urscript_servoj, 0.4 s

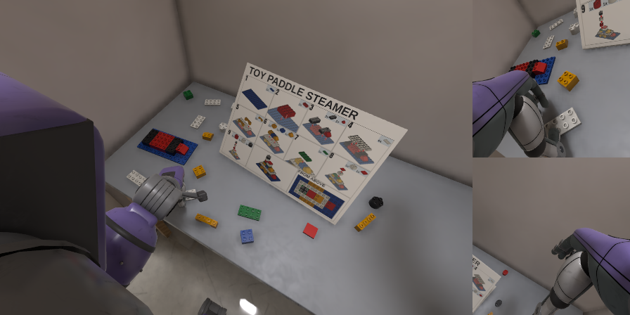R joints 132 44 -62 95 -100 107 -133, 494 -192 600, 0 0 -100, 100 0 0, 96, tips 15 -12 123, 21 106 124, 4 106 125, -13 107 122. L joints -10 12 6 126 -13 -69 48, 295 315 30, 0 0 -100, -75 -67 0, 24, tips 17 -20 106, 16 -74 108, 6 -44 74, -10 -40 66. Torso joints 474. Base. Head 30 55. Camera 127 36 613, 50 29 -82, 50 -87 0
servoj([2.2960, 0.7634, -1.0778, 1.6634, -1.7529, 1.8760, -2.3202]) # right
rq_move(0) # right
set_thumb([0.015, -0.012, 0.123]) # right
set_index([0.021, 0.106, 0.124]) # right
set_middle([0.004, 0.106, 0.125]) # right
set_ring([-0.013, 0.107, 0.122]) # right
servoj([-0.1798, 0.2097, 0.1046, 2.1975, -0.2321, -1.2081, 0.8316]) # left
rq_move(193) # left
set_thumb([0.017, -0.020, 0.106]) # left
set_index([0.016, -0.074, 0.108]) # left
set_middle([0.006, -0.044, 0.074]) # left
set_ring([-0.010, -0.040, 0.066]) # left
set_torso([0.474])
set_base([0.000, 0.000, 0.0000])
set_head([0.5244, 0.9592])

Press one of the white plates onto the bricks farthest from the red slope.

servoj([2.2913, 0.7653, -1.0791, 1.6655, -1.7535, 1.8734, -2.3200]) # right
servoj([-0.1744, 0.2285, 0.0670, 2.0983, -0.2607, -1.1322, 0.8969]) # left
rq_move(217) # left
set_thumb([0.017, -0.025, 0.107]) # left
set_index([0.017, -0.065, 0.108]) # left
set_middle([0.006, -0.044, 0.075]) # left
set_torso([0.475])
